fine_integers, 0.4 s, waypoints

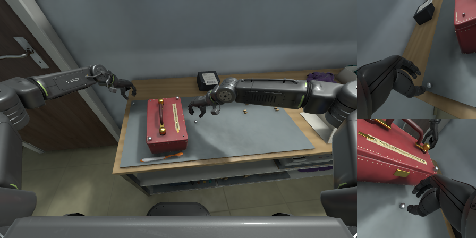R 524 -86 839, 0 0 -100, 53 85 0, 27, tips 13 19 105, 20 59 105, 5 59 105, -8 34 55, -18 33 50. L 651 259 839, 0 0 -100, -78 63 0, 27, tips 12 -20 104, 20 -59 106, 5 -59 105, -8 -34 55, -18 -33 50. Base. Head 0 52. Camera 130 0 1308, 61 0 -79, 0 -100 0
52411,-8583,83884,-8669,-30153,40,2722,1262,1944,10459,1994,5903,10483,548,5948,10504,-804,3411,5522,-1758,3316,5040,65071,25872,83878,13514,-28345,-58,2657,1216,-1987,10435,1992,-5888,10577,508,-5920,10538,-846,-3370,5525,-1835,-3335,4991,0,0,0,-7,9066

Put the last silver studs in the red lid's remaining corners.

52409,-8786,78483,-8696,-30218,-120,2697,1276,1962,10377,1992,5909,10481,546,5953,10500,-805,3411,5520,-1739,3317,5055,65441,25780,78500,13414,-28466,4,2705,1225,-1932,10515,1990,-5893,10576,506,-5926,10535,-866,-3409,5464,-1802,-3339,4921,12,21,-5,-1,9066
